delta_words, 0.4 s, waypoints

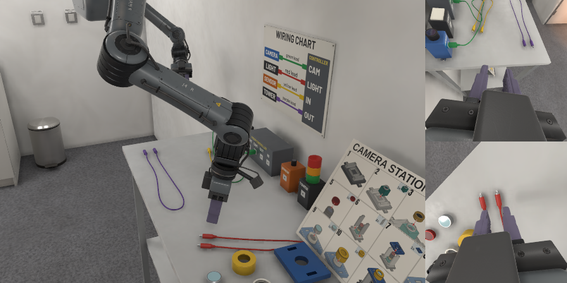R -4 604 845, -21 98 -3, 11 5 99, 25. L -135 503 1658, 11 57 -82, -99 0 -13, 30. Base. Camera 685, 0 42 91, 100 1 0

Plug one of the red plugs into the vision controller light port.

R left 7 down 9 away 4 tipaway 3 cw 1 L right 0
